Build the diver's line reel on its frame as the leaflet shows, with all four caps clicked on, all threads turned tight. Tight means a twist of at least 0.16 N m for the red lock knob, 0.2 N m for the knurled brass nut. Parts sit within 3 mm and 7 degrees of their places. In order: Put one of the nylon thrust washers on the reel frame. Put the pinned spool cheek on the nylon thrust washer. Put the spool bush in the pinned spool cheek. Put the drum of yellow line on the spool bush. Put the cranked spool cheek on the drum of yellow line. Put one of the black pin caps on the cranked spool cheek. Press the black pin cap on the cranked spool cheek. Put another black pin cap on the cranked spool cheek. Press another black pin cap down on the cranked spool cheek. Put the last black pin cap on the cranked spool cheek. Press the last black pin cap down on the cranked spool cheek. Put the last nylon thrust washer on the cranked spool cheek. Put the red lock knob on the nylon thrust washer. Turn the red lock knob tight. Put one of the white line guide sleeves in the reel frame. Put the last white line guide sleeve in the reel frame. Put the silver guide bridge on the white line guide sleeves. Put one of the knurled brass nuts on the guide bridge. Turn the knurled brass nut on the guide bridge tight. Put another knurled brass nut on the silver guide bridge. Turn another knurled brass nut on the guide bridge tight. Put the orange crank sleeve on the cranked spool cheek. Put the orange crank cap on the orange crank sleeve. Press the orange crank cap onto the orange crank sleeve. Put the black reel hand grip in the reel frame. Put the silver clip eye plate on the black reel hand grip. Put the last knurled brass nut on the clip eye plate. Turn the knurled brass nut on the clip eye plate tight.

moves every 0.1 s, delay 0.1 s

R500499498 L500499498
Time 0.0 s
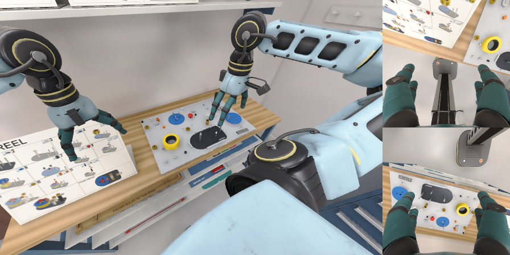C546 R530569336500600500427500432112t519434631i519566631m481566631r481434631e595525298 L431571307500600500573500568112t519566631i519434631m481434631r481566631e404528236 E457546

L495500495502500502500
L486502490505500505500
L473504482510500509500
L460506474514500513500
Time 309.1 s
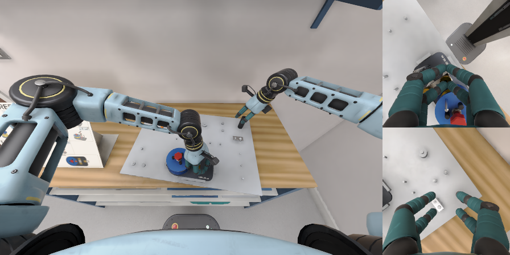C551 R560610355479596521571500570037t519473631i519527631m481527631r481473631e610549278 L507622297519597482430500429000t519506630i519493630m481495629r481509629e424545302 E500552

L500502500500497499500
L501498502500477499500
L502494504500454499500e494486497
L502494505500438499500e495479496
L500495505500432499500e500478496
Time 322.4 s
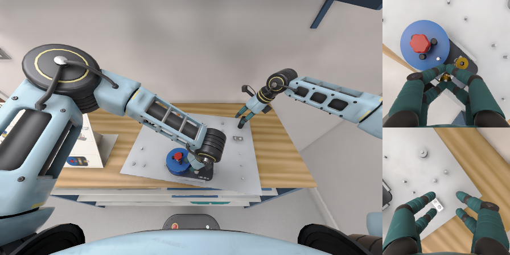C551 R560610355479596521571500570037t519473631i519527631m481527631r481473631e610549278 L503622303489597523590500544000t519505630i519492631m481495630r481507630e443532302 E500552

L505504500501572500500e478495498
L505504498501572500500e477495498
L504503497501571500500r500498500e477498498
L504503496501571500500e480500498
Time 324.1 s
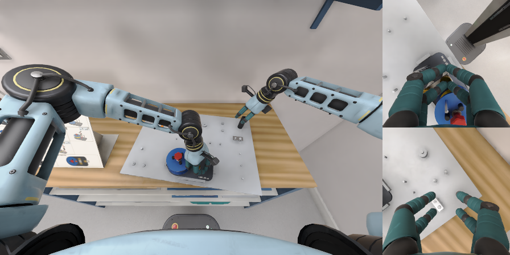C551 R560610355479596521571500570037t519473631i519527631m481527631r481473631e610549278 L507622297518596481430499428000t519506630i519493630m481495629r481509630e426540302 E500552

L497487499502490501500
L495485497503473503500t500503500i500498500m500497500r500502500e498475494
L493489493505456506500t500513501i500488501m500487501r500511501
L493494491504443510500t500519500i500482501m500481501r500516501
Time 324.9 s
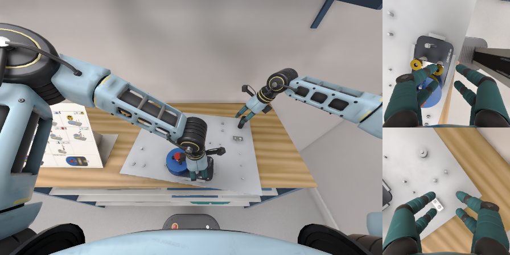C551 R560610355479596520571501570037t519473631i519527631m481527631r481473631e610549278 L504618294507600501530499404034t519525631i519475631m481476631r481524631e435523298 E500552

L502498494494434510500
L504499495492434508500
L504499498490434507500m500501500
L505499500488434504500t500499500i500501500r500499500e503502501
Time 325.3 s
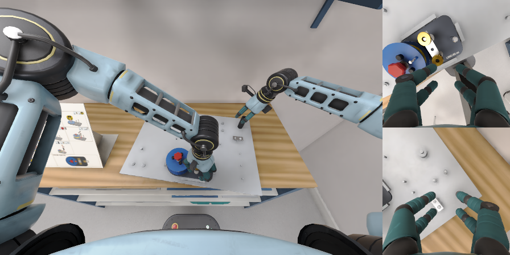C551 R560610355479596520571500570037t519473631i519527631m481527631r481473631e609549278 L505617292497600494585499448033t519525631i519475631m481475631r481525631e441521297 E500552

L505499502488435502500e496502501
L504499504488435499500e488501501
L503499506488435497500e482499500
L502499508489434494500
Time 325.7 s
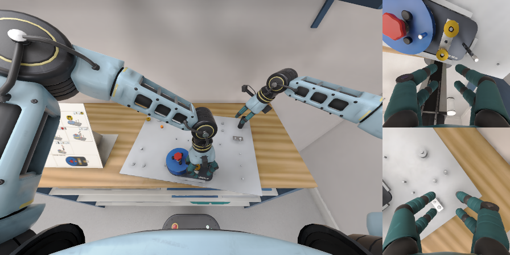C551 R560610355479596520571501570037t519473631i519527631m481527631r481473631e609549278 L507617293506598479597499526031t519524631i519476631m481476631r481524631e440522297 E500552

L501499508490434493500
L499499508492435491500
L497500509494436489500
L497504508497438488500
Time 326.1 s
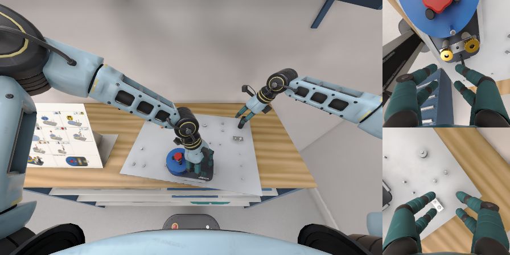C551 R560610355479596520571501570037t519473631i519527631m481527631r481473631e610549277 L509617296532593484547500588031t519524631i519476631m481476631r481524631e434518295 E500552

L496509506498443489500
L496516505499457492500
L496520504500473495500e544494488
L497516502501487497500e525504498
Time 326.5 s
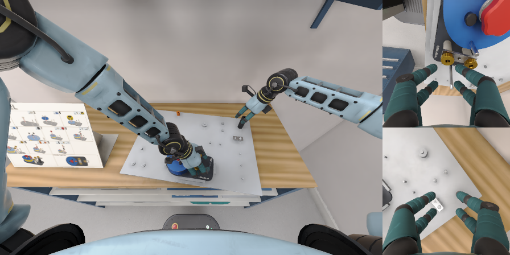C551 R560610355479596521571501570037t519473631i519527631m481527631r481473631e609549278 L508622300546588508482501598031t519524631i519476631m481476631r481524631e449505286 E500552

Le510504501
L498502499501499500500
hold
hold
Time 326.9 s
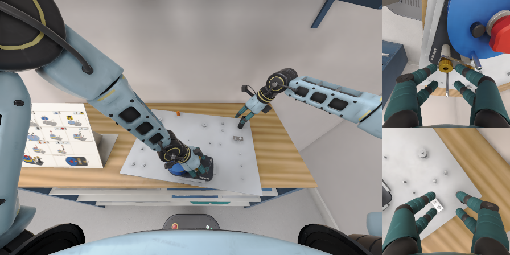C551 R560610355479596520571500570037t519473631i519527631m481527631r481473631e610549278 L507624300547588511477500597031t519524631i519476631m481476631r481524631e452506285 E500552

hold
hold
L498501499
L498502498
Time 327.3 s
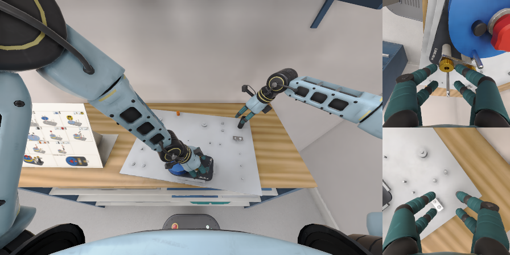C551 R560610355479596521571501570037t519473631i519527631m481527631r481473631e610549278 L507624300547588511477500597031t519524631i519476631m481476631r481524631e452505285 E500552

hold
hold
hold
hold
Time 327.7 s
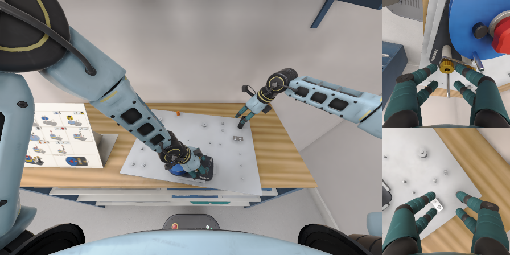C551 R560610355479596521571500570037t519473631i519527631m481527631r481473631e610549278 L507625300547588511477500597031t519524631i519476631m481476631r481524631e453506285 E500552

Lt500495500i500506500m500504500r500494500
hold
Lt500495500i500506500m500504500r500494500
Lt500501500i500506500m500504500r500494500
Lt500501500i500501500m500504500r500494500
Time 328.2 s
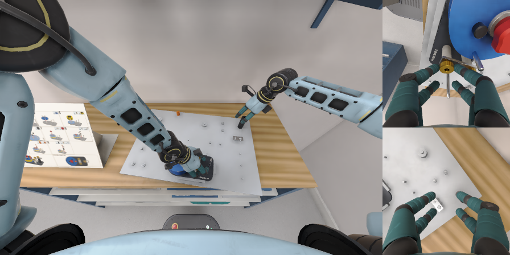C551 R560610355479596520571500570037t519473631i519527631m481527631r481473631e610549278 L507625300547588511477500597023t519520631i519481632m481480631r481518631e453506285 E500552

Lm500504501r500494500
Lm500504500r500494500
Lm500505500r500494500
Lm500506500r500494500
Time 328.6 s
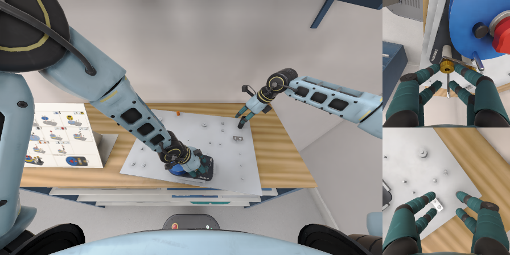C551 R560610355479596521571500570037t519473631i519527631m481527631r481473631e610549278 L507625300547588511477500597024t519521631i519481632m481485631r481511631e453506285 E500552

Lr500494500
Lm500505500
Lm500505500
Lm500505500
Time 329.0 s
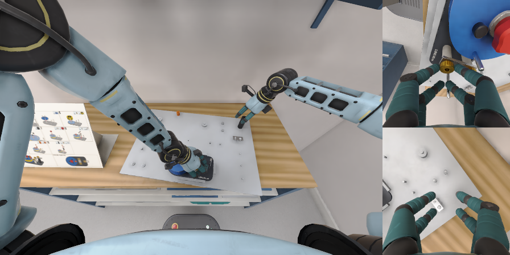C551 R560610355479596520571500570037t519473631i519527631m481527631r481473631e610549278 L507625300547588511477500597024t519521631i519481632m481490631r481505632e453506285 E500552

Lt500494499i500510497m500508497r500491496
Lt500482493i500528487m500525485r500473483
Lt500471485i500541472m500538469r500461467
Lt500469482i500544466m500541463r500459461
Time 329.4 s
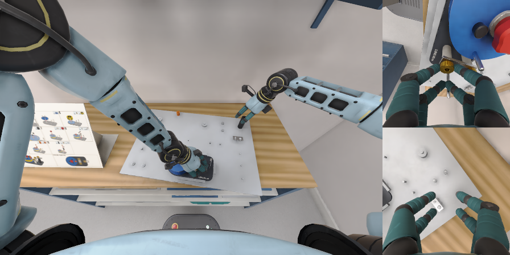C551 R560610355479596521571500570037t519473631i519527631m481527631r481473631e610549278 L507625300547588511477500597020t519519631i519483631m481493631r481504631e453506285 E500552

Li500544467r500459462
Lm500540464
Li500544466
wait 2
L499499498500508500500
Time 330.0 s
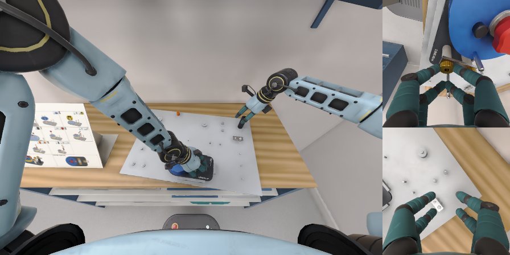C551 R560610355479596520571501570037t519473631i519527631m481527631r481473631e610549278 L507625300547588511478500597018t519518630i519484631m481494630r481503631e453506285 E500552

L499499497500517500500
L499499497500523500500
L498500497500523500500
L498500497501515500500
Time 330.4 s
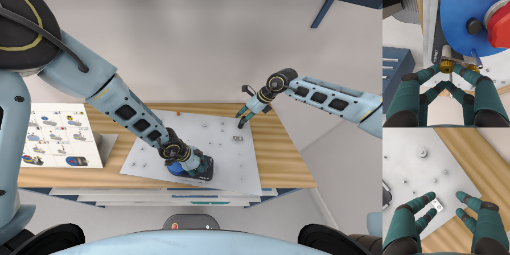C551 R560610355479596520571500570037t519473631i519527631m481527631r481473631e610549277 L508625299548588501497501600018t519518630i519484631m481494630r481503631e441511291 E500552

hold
L499499498500502500500
hold
hold
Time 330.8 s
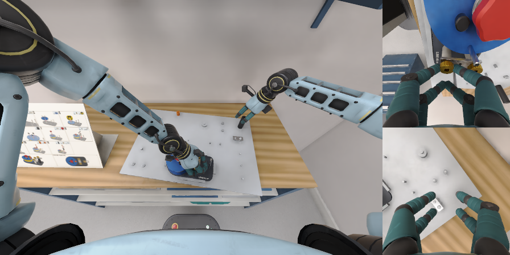C551 R560610355479596521571501570037t519473631i519527631m481527631r481473631e610549278 L507625299548588496507500600018t519518630i519484631m481494630r481503631e438514293 E500552

hold
hold
L499499498501507500500
L498499497501513500500
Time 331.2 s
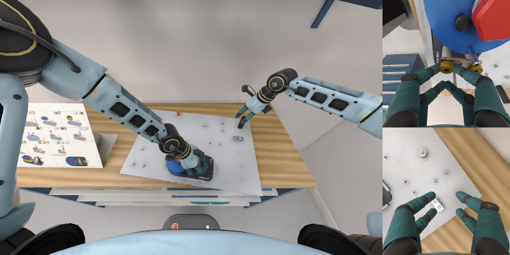C551 R560610355479596520571501570037t519473631i519527631m481527631r481473631e610549277 L507625299548588496507501600018t519518630i519484631m481494630r481503631e437514293 E500552

L498500497500517500500
L498500497500517500500
L498499498500512500500
hold
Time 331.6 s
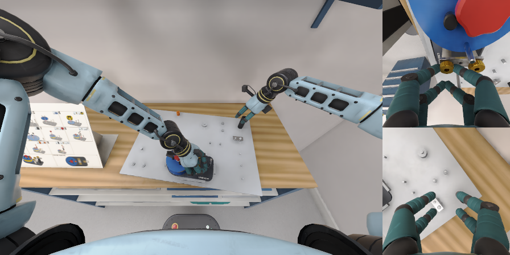C551 R560610355479596520571500570037t519473631i519527631m481527631r481473631e610549277 L507625298546588488524500597018t519518630i519484631m481494630r481503631e431520296 E500552

hold
hold
L498500498500507500500
L497500498500513500500t499471485
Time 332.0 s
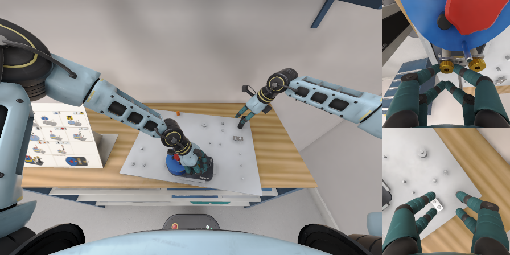C551 R560610355479596521571501570037t519473631i519527631m481527631r481473631e610549278 L507625298546588486529500596018t519518630i519484631m481494630r481503631e429522297 E500552

L497499498500512499500
L498499498500507499500
hold
hold
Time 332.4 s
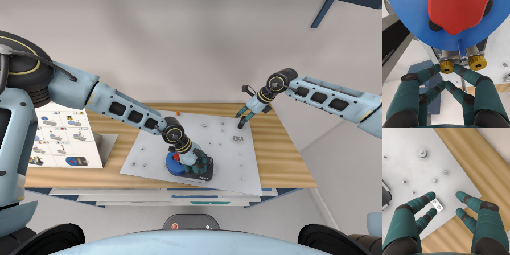C551 R560610355479596520571501570037t519473631i519527631m481527631r481473631e610549277 L507625297544587480540500592018t519518630i519484631m481494630r481503631e425526298 E500552

hold
L498500498501508500500
L498500497501513500500
L498499498500512500500
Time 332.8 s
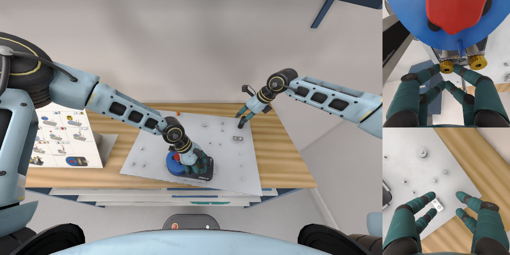C551 R560610355479596521571501570037t519473631i519527631m481527631r481473631e610549278 L507625297543588478545500589018t519518630i519484631m481494630r481503631e424528299 E500552

L498499498500507500500
hold
hold
L498500498500504500500
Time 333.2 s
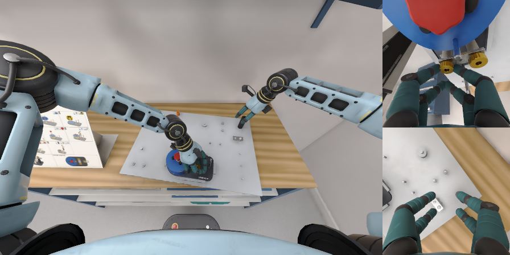C551 R560610355479596520571501570037t519473631i519527631m481527631r481473631e610549277 L507625297541588475552500586018t519518630i519484631m481494630r481503631e424530299 E500552

L498500498500507500500i501545465
L498499498500507500500
hold
hold
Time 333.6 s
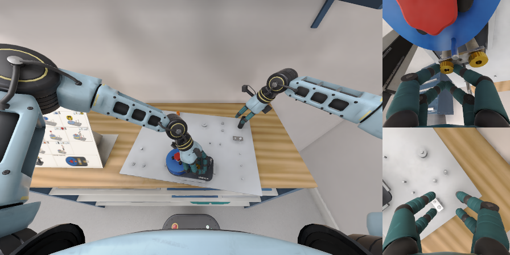C551 R560610355479596520571501570037t519473631i519527631m481527631r481473631e610549277 L507625297540588472556501583018t519518630i519484631m481494630r481503631e424532299 E500552

hold
Lt500484494i501527486m500524485r500475484
Lt499500500i500499500m500501500r500501500
Lt500502500i500498500m500498500r500502500
Lt500504500i500496500m500496500r500504500
Lt500507500i500493499m500487499r500512499
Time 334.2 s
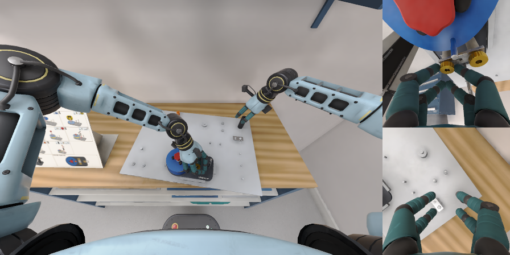C551 R560610355479596520571500570037t519473631i519527631m481527631r481473631e610549277 L506625297539588472558500582023t519521630i519482631m481492631r481506631e424532300 E500552

Lt500509501i500493500m500486500r500517500
Lt500505501i500497500m500488500
Lt500499500
L500500500501487500500t500495500e504487497
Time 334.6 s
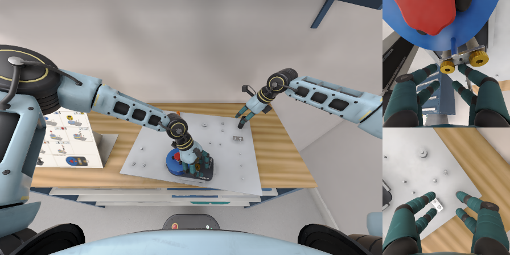C551 R560610355479596521571500570037t519473631i519527631m481527631r481473631e610549278 L507625297539588472558500582036t519529631i519476631m481478631r481521631e424532300 E500552

L502500501501465500500
L502500502500449500500
L500499503499444500500t500498500
L496499505499446500500e576444463
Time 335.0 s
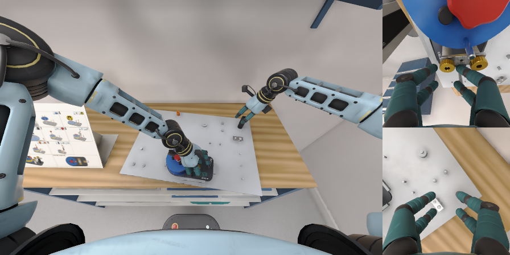C551 R560610355479596520571501570037t519473631i519527631m481527631r481473631e609549278 L508625298548588494512501599031t518524631i519477631m481477631r481523631e436516294 E500552

L495499506501462500500t501498500e557466470
L495500505502480501500
hold
Lt500501500
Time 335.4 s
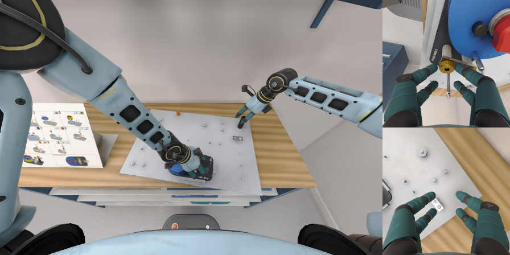C551 R560610355479596520571501570037t519473631i519527631m481527631r481473631e609549278 L507625300547588511478500597030t519523631i519477631m481477631r481523631e450506287 E500552

L499500499500500500500
hold
hold
hold
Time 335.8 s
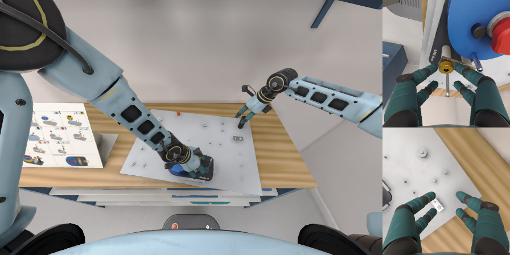C551 R560610355479596521571500570037t519473631i519527631m481527631r481473631e610549278 L507625300547588511478500597031t519524631i519477631m481477631r481523631e451506286 E500552

hold
L499500498500500499500
Lt499500500
hold
hold
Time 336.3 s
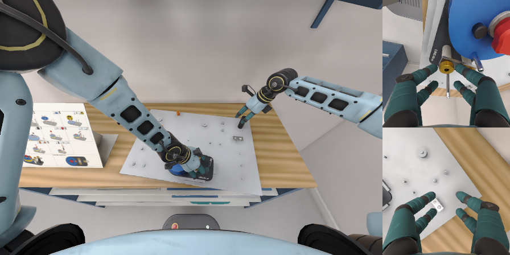C551 R560610355479596520571500570037t519473631i519527631m481527631r481473631e610549278 L507625300547587511477500597031t518524631i519477631m481477631r481523631e451506286 E500552

Lt500496500i500505500m500505500r500494500
hold
Lt501495500i500505500r500494500
Lt501495500i500505500m500505500r500494500
Lt501500500i500501500m500505500r500494500
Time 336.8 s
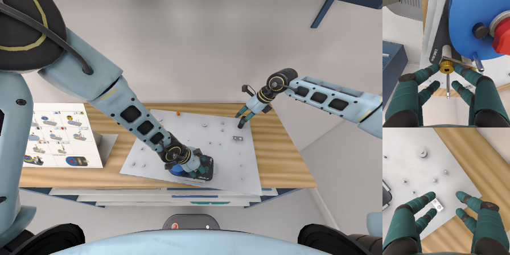C551 R560610355479596520571500570037t519473631i519527631m481527631r481473631e610549278 L507625300547587511478500597024t518521631i519481631m481481631r481518631e451507286 E500552

Lt500501500r500494500
Lm500505500r500494500
Lm500505500r500494500
Lr500494500
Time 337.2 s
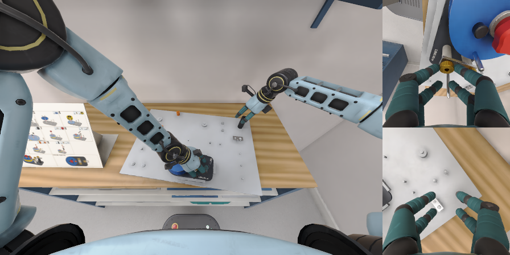C551 R560610355479596521571500570037t519473631i519527631m481527631r481473631e610549278 L507625300547587511478500597024t518521631i519481631m481486631r481511631e451506286 E500552

Lm500505500r500494500
Lm500505500
Lm500505500
Lm500505500
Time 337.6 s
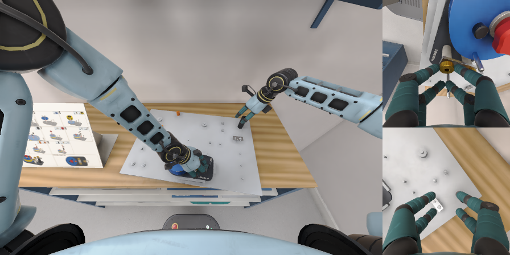C551 R560610355479596521571500570037t519473631i519527631m481527631r481473631e610549278 L507625300547587511478500597024t518521631i519481631m481491631r481505632e451506286 E500552

Lt500488496i500519493m500517491r500482490
Lt500476489i500535481m500532477r500466475
Lt500468482i500544468m500540463r500457460
Lt500474487i500538475m500534472r500463469
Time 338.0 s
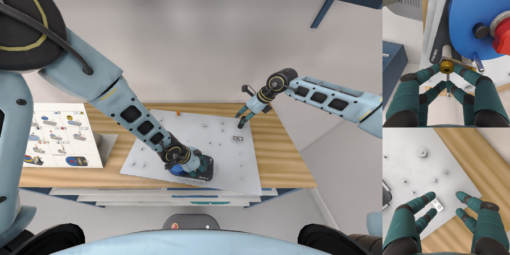C551 R560610355479596520571501570037t519473631i519527631m481527631r481473631e610549278 L507625300547587511478500597018t518518630i519483631m481495630r481504631e451507286 E500552

Lt501476488i500537477m500533474r500464471
Lt501473486i500540473m500536470r500461466
Lt501470483i500543468m500538465r500459461
L499499499
hold
Lt500477489i500535479m500531476r500466473
Lt500492497i500513495m500512494r500487493
Lt500501500i500499500m500499500r500501500
Lt500503500i500497500m500497500r500503500
Lt500505500i500495500m500496500r500505500
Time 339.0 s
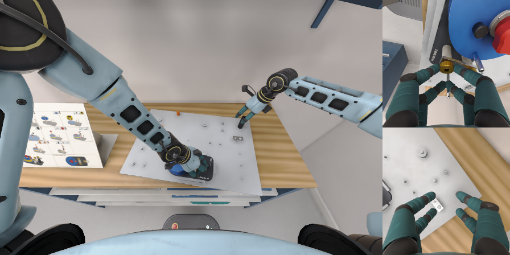C551 R560610355479596520571500570037t519473631i519527631m481527631r481473631e610549278 L507625300547587510478500598021t519519630i519482631m481493630r481505631e450507287 E500552

Lt500508501i500493500m500486500r500517500
Lm500486501r500516500
Lt500501500i500498500
Lt500497500i500501500m500494500
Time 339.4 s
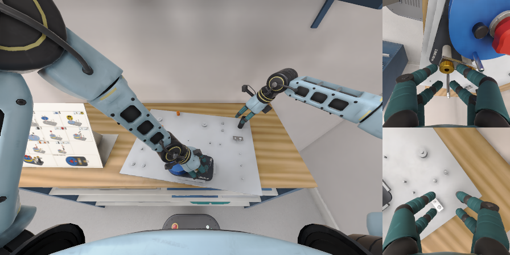C551 R560610355479596521571500570037t519473631i519527631m481527631r481473631e610549278 L507625300547587511478500597036t519527631i519475631m481481631r481520632e451507286 E500552

Lm500497500
L499500500i500501500
hold
hold
hold
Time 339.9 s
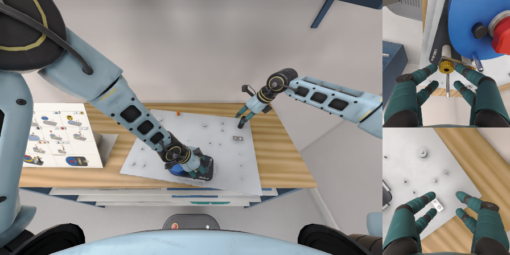C551 R560610355479596521571500570037t519473631i519527631m481527631r481473631e610549278 L507625300547587511478500597031t519523631i519476631m481477631r481523631e450507287 E500552

Lt500496501i500505500m500505500r500494500
hold
Lt500496500i500505500m500505500r500494500
Lt500494500i500500501m500505500r500494500
Lt500494500i500499500m500505500r500494500
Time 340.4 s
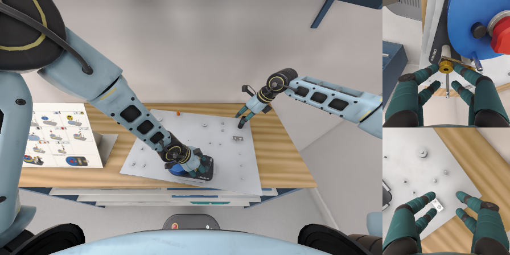C551 R560610355479596521571500570037t519473631i519527631m481527631r481473631e610549278 L507624300547587511478500597024t519520631i519480631m481482631r481517631e451506287 E500552

Lt500499500m500505500r500494500
Lm500505500r500494500
Lm500505500r500494500
Li500501500m500505500r500494500
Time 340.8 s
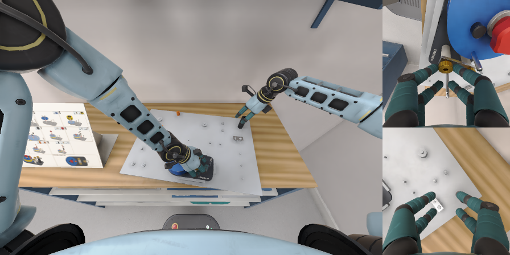C551 R560610355479596520571500570037t519473631i519527631m481527631r481473631e610549278 L507624300547588511478500597024t518519631i519478631m481487631r481511632e451506286 E500552

Lm500505500r500494500
Lm500505500
Lt500499500i500501500r500498500
Lt500487495i500520492m500518490r500482489
Lt500476488i500536480m500533476r500466474
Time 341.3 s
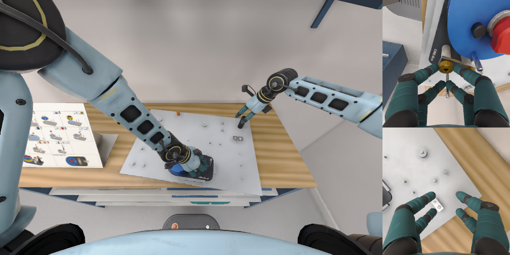C551 R560610355479596521571500570037t519473631i519527631m481527631r481473631e610549278 L507625300547587511478500597023t518519631i519479631m481492632r481506632e451507287 E500552

Lt500468481i500545468m500541463r500458461
Li500543469m500539464r500460462
Li500543470m500539465
L499499498t501470483r500460463
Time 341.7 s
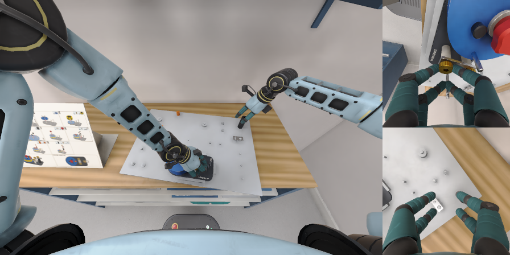C551 R560610355479596520571501570037t519473631i519527631m481527631r481473631e610549278 L507625300547587511478500598018t518516630i519482630m481495630r481504631e450507287 E500552

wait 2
Lt500484493i500525488m500523485r500476484
Lt499500500i500501500m500499500r500500499
Lt499502500i500498500m500498500r500502500
Lt500503500i500496500m500496500r500504500
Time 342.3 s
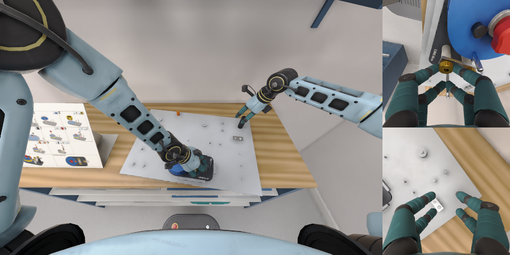C551 R560610355479596521571500570037t519473631i519527631m481527631r481473631e610549278 L507625300547587511478500598022t518519630i519480631m481492631r481506631e450507287 E500552

Lt500507500i500492500m500487500r500513500
Lt501509500i500492500m500486500r500516500
Lt500506500i500497500m500488500r500514500
Lt500499500i500502500m500493500
